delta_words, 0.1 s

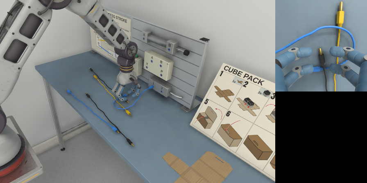R -23 601 817, 4 100 -3, -83 2 -56, 29, tips 18 -23 131, 18 23 131, -18 23 131, -18 -23 130. Base. Camera 635, 3 57 82, 100 -5 0

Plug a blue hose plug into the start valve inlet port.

R down 22 near 2 ccw 1 close 1t500499499i500499500m500499500r500501500 B500500500
